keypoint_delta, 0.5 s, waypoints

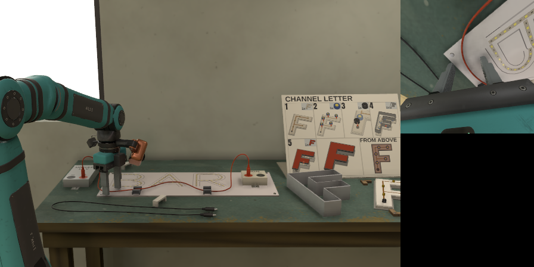R -277 516 1381, 0 100 0, 42 0 91, 52. Camera 533, 0 24 97, 100 0 0

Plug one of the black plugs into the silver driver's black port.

R544445479540498485533497488
